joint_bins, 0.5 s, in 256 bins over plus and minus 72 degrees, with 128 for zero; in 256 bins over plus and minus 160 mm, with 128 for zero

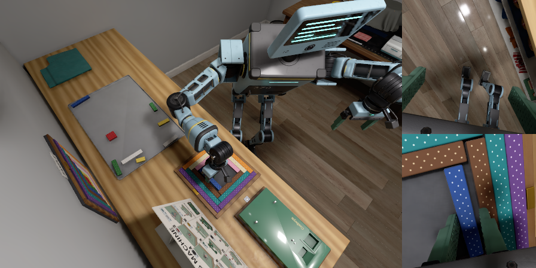R joints 109 51 -74 93 71 -96 -3, 585 -346 32, 12 -14 -98, 66 -73 19, 28. L joints 156 37 -92 95 -61 105 -118, 478 183 295, 0 0 -100, 0 -100 0, 110. Torso joints 321. Base. Camera 925 -419 948, -53 3 -85, 2 100 3

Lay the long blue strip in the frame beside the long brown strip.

128 128 128 127 127 129 127 64 128 128 128 128 128 128 128 255 128 128 128 128
